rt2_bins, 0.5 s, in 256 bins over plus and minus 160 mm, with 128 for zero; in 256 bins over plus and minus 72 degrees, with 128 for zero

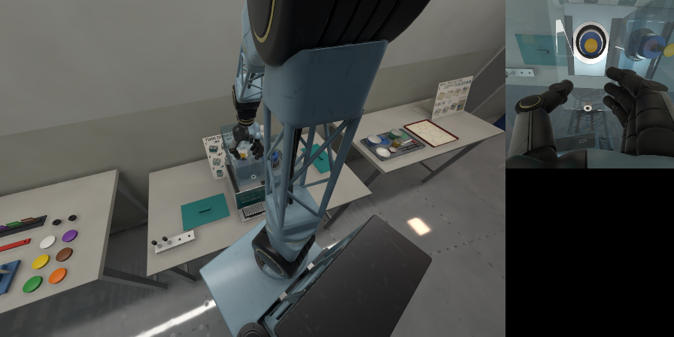R 453 -165 416, 1 1 -100, -32 -95 -1, 56, tips 0 -42 177, 30 36 178, 0 37 178, -30 39 179. Base. Camera 1 156 992, 49 -39 -78, -62 -79 0

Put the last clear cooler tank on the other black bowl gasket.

0 128 128 82 128 128 128 112 128 128 128 128 128 128 128 128 128 128 128 128 128 128 128
